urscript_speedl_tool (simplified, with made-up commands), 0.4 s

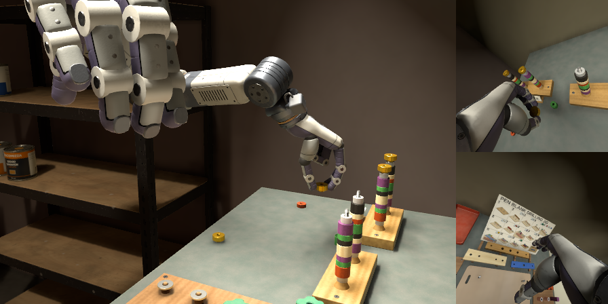R -73 32 258, 0 100 0, 69 0 -72, 96, tips 15 -12 123, 21 106 124, 4 106 125, -13 107 122, -28 104 102. L 178 269 788, 0 100 0, -98 0 -21, 18, tips 16 -31 124, 24 -64 125, 7 -64 125, -10 -43 56, -22 -42 51. Camera 387, 0 25 97, 100 0 0

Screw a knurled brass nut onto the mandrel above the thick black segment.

right: speedl(in_tool([0.000, 0.000, 0.000, 0.00, 0.00, 0.00]), a=5)
right: rq_move(0)
right: set_thumb([0.000, 0.000, 0.000])
right: set_index([0.000, 0.000, 0.000])
right: set_middle([0.000, 0.000, 0.000])
right: set_ring([0.000, 0.000, 0.000])
right: set_little([0.000, 0.000, 0.000])
left: speedl(in_tool([0.197, -0.002, -0.087, -0.02, 0.00, -0.35]), a=5)
left: rq_move(245)
left: set_thumb([0.000, 0.000, 0.000])
left: set_index([0.000, 0.000, 0.000])
left: set_middle([0.000, 0.000, 0.000])
left: set_ring([0.000, 0.000, 0.000])
left: set_little([0.000, 0.000, 0.000])
